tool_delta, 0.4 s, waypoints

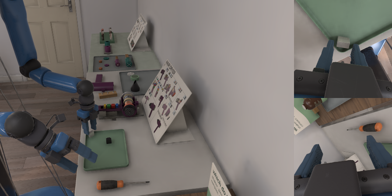R -198 588 626, 69 72 10, -72 65 24, 94. L -270 758 1037, 0 100 0, -56 0 -83, 38. Base. Camera 802, 0 49 87, 100 -1 0

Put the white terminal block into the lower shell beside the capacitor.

R500500500 L500500511500500500500 B500500500
